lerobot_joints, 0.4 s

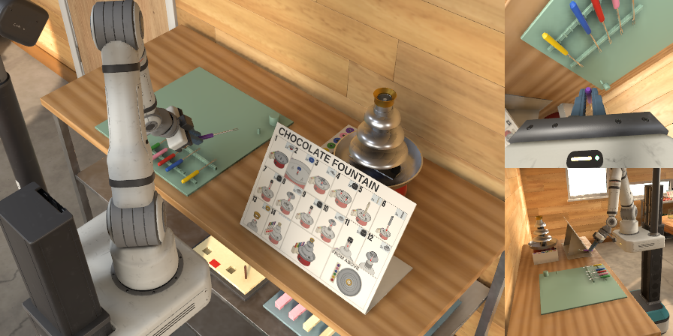R joints -49 24 139 69 -33 9, 437 253 141, 67 -2 -74, 42 83 36, 11. Torso joints 532. Base. Camera -453 -906 1384, 50 53 -68, 71 -71 -3
{"j1.pos": -48.5, "j2.pos": 24.5, "j3.pos": 138.7, "j4.pos": 69.1, "j5.pos": -33.4, "j6.pos": 8.6, "grip.pos": 10, "t1.pos": 531.6, "forward.pos": 0.0, "left.pos": 0.0, "turn_left.pos": 0.0}

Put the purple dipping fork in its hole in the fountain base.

{"j1.pos": -40.0, "j2.pos": 19.3, "j3.pos": 132.9, "j4.pos": 79.5, "j5.pos": -37.3, "j6.pos": 40.4, "grip.pos": 0, "t1.pos": 531.5, "forward.pos": 0.0, "left.pos": 0.0, "turn_left.pos": 0.0}
